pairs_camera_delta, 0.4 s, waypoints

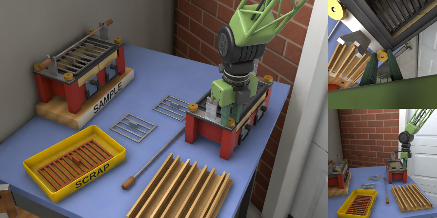R 176 38 1066, -1 80 60, 87 -29 40, 24. Base. Camera 797, 1 -80 -60

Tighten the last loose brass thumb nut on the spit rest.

position x=+1 y=+0 z=+0 rotation rx=+0.0 ry=+0.0 rz=+0.0 grip=+15 | base forward=+0 left=+0 turn_left=+0.0
